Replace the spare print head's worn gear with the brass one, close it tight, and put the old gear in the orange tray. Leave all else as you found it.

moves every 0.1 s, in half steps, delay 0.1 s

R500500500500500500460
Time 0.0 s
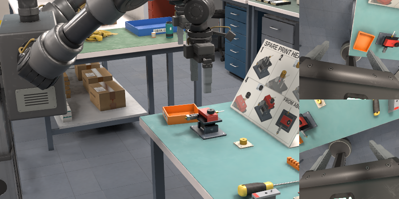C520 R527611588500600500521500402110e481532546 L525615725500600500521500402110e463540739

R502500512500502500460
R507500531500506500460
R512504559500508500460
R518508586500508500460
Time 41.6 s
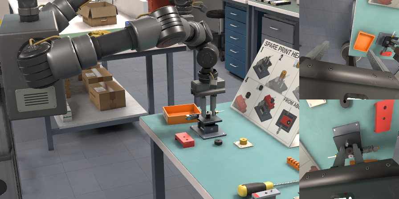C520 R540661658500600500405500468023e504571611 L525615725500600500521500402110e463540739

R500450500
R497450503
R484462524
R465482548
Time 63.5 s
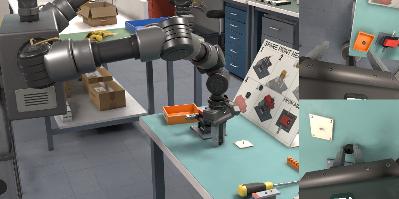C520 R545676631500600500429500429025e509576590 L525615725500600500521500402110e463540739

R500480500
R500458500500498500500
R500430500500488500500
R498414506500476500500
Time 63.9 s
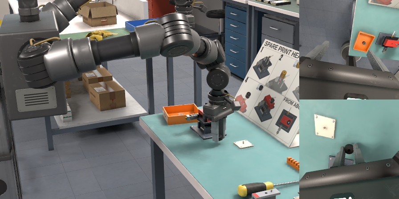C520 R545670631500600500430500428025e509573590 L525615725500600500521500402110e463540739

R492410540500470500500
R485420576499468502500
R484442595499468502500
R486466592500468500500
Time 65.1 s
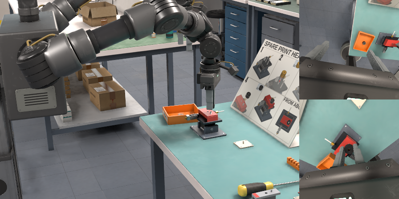C520 R541652653500600500468499405025e502560609 L525615725500600500521500402110e463540739

R500520500
R500516500
R500510500
hold
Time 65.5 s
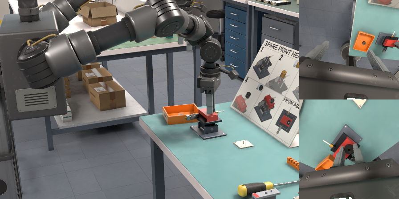C520 R541656653500600500467499405025e502562609 L525615725500600500521500402110e463540739

hold
hold
R499502502501546498500
R499502502501594498500
R499502502502618501500
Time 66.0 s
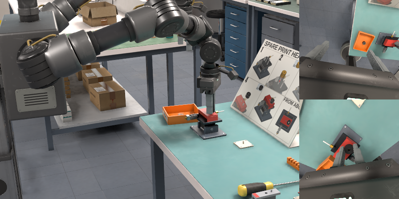C520 R541656653500600500457500410025e503563609 L525615725500600500521500402110e463540739

R499502502502618501500
R499502502500618500500
R499502502500618500500
R499502502501618498500e504512495
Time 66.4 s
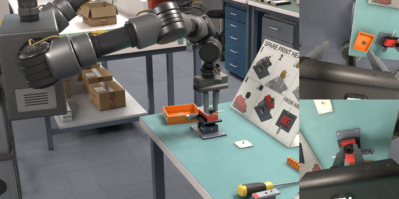C520 R542656653500600499404500473025e505568607 L525615725500600500521500402110e463540739

R499502502501620498500e501500498
R499502502500618500500e499498497
R499502502500618500500e501502498
R499502502500620500500e501504498
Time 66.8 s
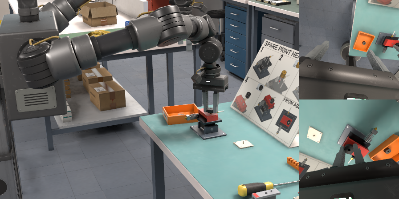C520 R542656653500600500416500554025e505570606 L525615725500600500521500402110e463540739

R499502502500620500500e500500500
R499502502500618500500e500500500
R499502502500618500500e500500500
R499502502500618500500e500500500
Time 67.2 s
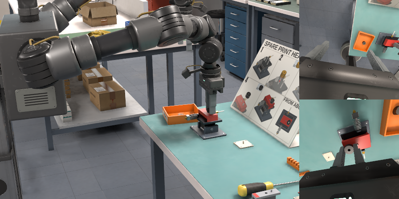C520 R542656653500600500486500599025e505570606 L525615725500600500521500402110e463540739

R499502502500618500500e500500500
R499502502500618500500e501502503
R499502502500618500500e501504503
R499502502500618500500e501504503
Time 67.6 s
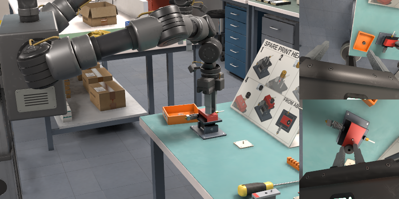C520 R542656653500600500566500575025e505570606 L525615725500600500521500402110e463540739

R499502502500618500500e500502504
R499502502499620502500e498500504
R499502502499616502500e498502504
R499502502500618500500e499500502
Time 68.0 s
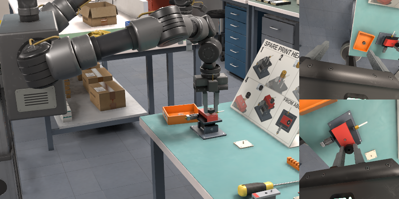C520 R542656653500600500600500500025e505570606 L525615725500600500521500402110e463540739

R499502502500618500500e500502500
R499504502502618501500e502504501
R499504502502618501500e501502498
R499504502502618501500
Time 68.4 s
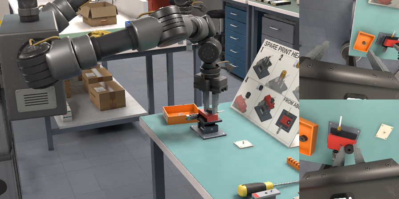C520 R542656653501600500565500424025e505570606 L525615725500600500521500402110e463540739

R499504502502610501500
R499502502502570501500
hold
R499502502502504501500
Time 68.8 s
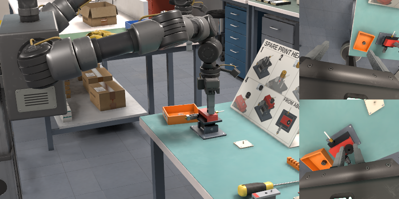C520 R541656653500600500499500400025e506573606 L525615725500600500521500402110e463540739

hold
hold
R499504502500500500510
hold
hold
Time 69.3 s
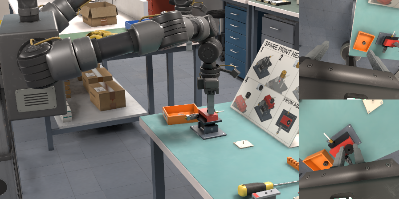C520 R541656653500600500496500400025e506573606 L525615725500600500521500402110e463540739

hold
hold
hold
R501498498500472500500
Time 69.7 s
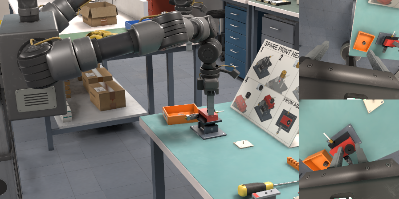C520 R541657654500600500496500400035e506573606 L525615725500600500521500402110e463540739

R499498497500424500500e497482503
R500498500500390500500
R500498500500380500500e492470503
R500498500500376500500
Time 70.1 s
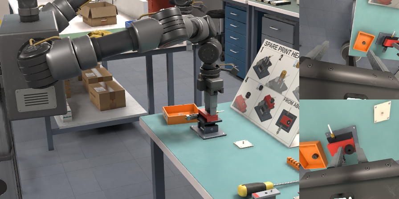C520 R542656653500600500541500409035e505570606 L525615725500600500521500402110e463540739

R500498500500378500500
R500498500500378500500
R498500499500378500500e495484507
R500498500500378500500e497492501
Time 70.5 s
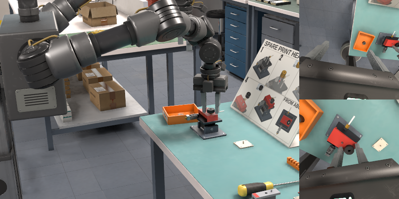C520 R542656654500600500597500476035e504565608 L525615725500600500521500402110e463540739

R500500500500376500500e499498502
R500500500500378500500e500502500
R500500500500376500500e500502500
R500498500500376500500e500500500
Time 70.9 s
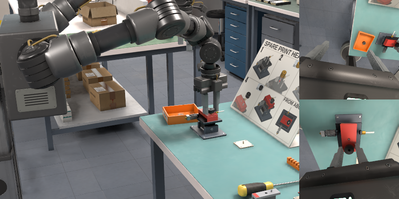C520 R541656654500600500580500560035e503564608 L525615725500600500521500402110e463540739

R500498500500376500500e499498502
R500498500500376500500e500500500
R500500500500378500500e500500500
R500500500500376500500e499498497
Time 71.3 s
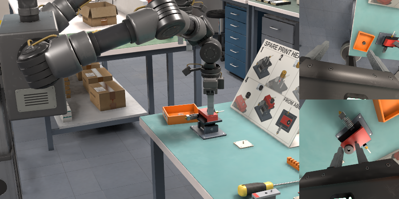C520 R542656654500600500503500600035e503564608 L525615725500600500521500402110e463540739

R498500499500374500500e500500500
R498500499500378500500e500500500
R500498500500376500500e501502498
R500498500500376500500
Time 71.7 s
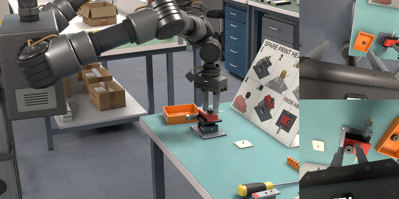C520 R541656653500600500423500564035e503564608 L525615725500600500521500402110e463540739

R500500500500378500500e498496499
R500500500500406500466
R500500500502450501500
hold
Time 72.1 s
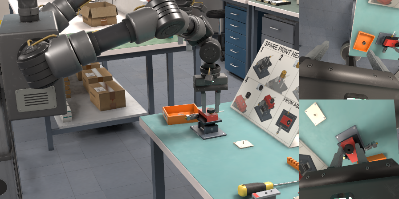C520 R541656653500600500401500488035e503563608 L525615725500600500521500402110e463540739

hold
hold
hold
R500500500500528500500
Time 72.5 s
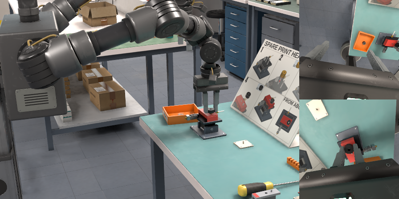C520 R541656654500600500402500481025e503563608 L525615725500600500521500402110e463540739

R500500500500574500500
R500500500500608500500
R500500500500622500500
R498500499500624500500
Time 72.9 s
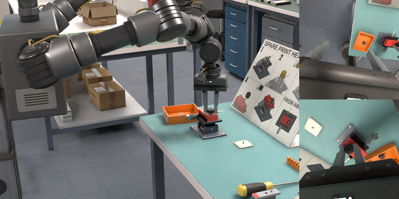C520 R542656654500600500407500537025e504566607 L525615725500600500521500402110e463540739

R498500499500622500500e506520496
R498500499500622500500e502506501
R498500499500624500500e500500504
R497500501500624500500e501504503
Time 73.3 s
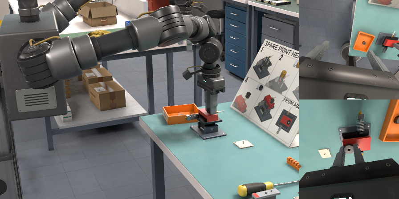C520 R542656653500600500471500596025e505570606 L525615725500600500521500402110e463540739

R497500501500624500500e500500500
R497500501500624500500e499498502
R497500501500624500500e499498502
R497500501500624500500e501504503
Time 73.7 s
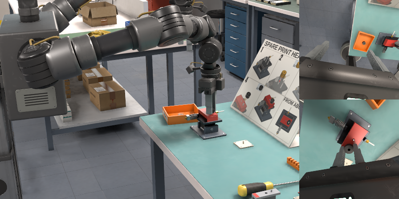C520 R542656653500600500557500582025e505570606 L525615725500600500521500402110e463540739

R497500501500622500500e501504503
R498500504500622500500e498500504
R498500504500622500500e498498506
R498500504502622501500e499498502
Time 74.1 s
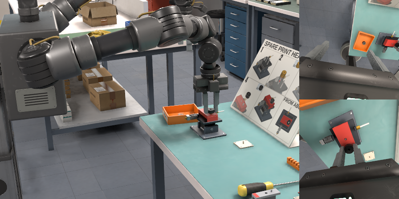C520 R542656653501600500600500507025e505570606 L525615725500600500521500402110e463540739

R498500504502624501500e501502503
R499500502502626501500e502504501
R501500503502624501500e500500500
R501500503502622501500
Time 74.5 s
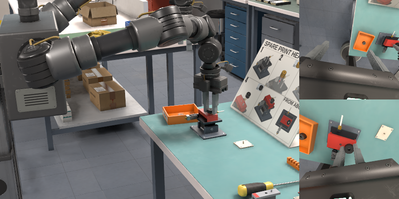C520 R541656653500600500567500426025e505570606 L525615725500600500521500402110e463540739

R501500503502622501500e505518498
R501500503502596501500
R501500503503550499500
hold
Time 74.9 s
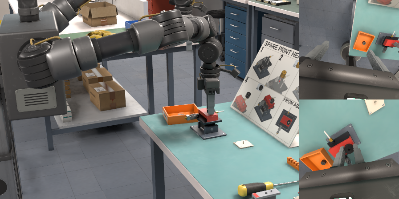C520 R541656653500600499499499400025e506572606 L525615725500600500521500402110e463540739

hold
R502500501500500500500
hold
hold
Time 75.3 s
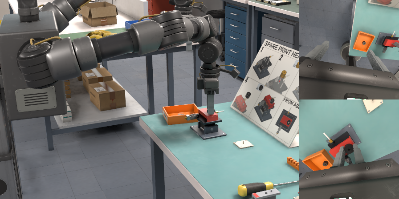C520 R541656653500600499496499400025e506573606 L525615725500600500521500402110e463540739

R502500501502498501510
hold
R502500501501500498500
hold
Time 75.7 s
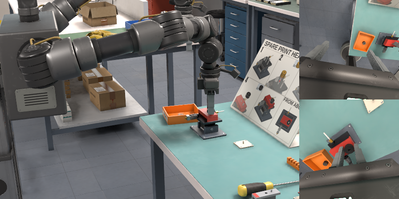C520 R541656654500600500497500400034e506573606 L525615725500600500521500402110e463540739

R500500500500492500500
R498498499500450500500
R500498500500404500500
R500498500500382500500e493472506
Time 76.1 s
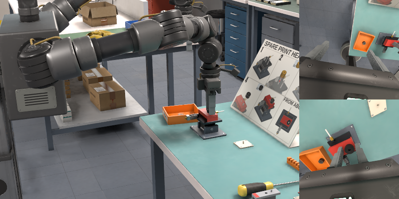C520 R541656654500600500521500402035e506572606 L525615725500600500521500402110e463540739

R500500500500378500500
R500500500500378500500
R498500499500376500500e490470509
R500498500500376500500e491476507
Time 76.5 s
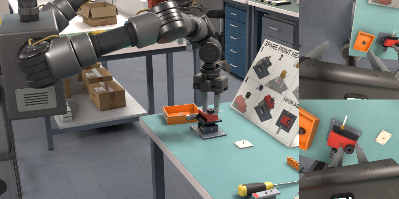C520 R542656654500600500589500454035e505567607 L525615725500600500521500402110e463540739

R498498499500376500500e497490503
R500500500500376500500e500500500
R501500498500376500500e500500500
R500500500500378500500e499500502
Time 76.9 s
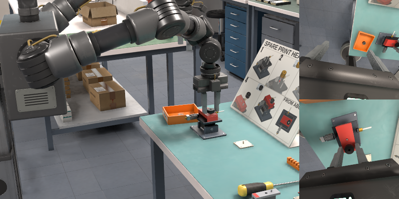C520 R541656653500600500591500541035e503564608 L525615725500600500521500402110e463540739

R500498500500378500500e500500500
R500500500500376500500e500500500
R500500500500378500500e501502498
R500500500500376500500e499498497
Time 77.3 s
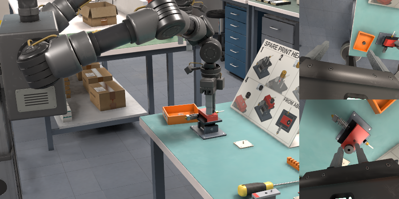C520 R542656653500600500525500597035e503564608 L525615725500600500521500402110e463540739

R500500500500376500500e498496499
R500500500500378500500e499498497
R499498502500378500500e499500502
R500498500500376500500e499498497
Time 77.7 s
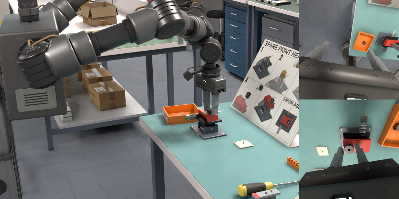C520 R542656653500600500440500580035e503564608 L525615725500600500521500402110e463540739

R500500500500374500500e499498497
R500500500500378500500e501502498
R500498500500384500466e501502498
R500498500500428500500
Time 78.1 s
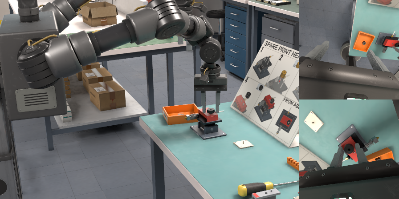C520 R542656654500600500400500503035e503564608 L525615725500600500521500402110e463540739

R498500499500472500500
hold
R500500500500508500500
R500500500500550500500
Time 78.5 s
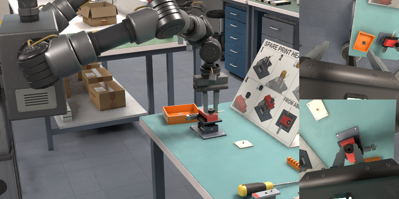C520 R541656654500600500402500481025e503563608 L525615725500600500521500402110e463540739

R500500500500596500500
R500500500500618500500
R500500500500622500500
R498500499500624500500e507520494
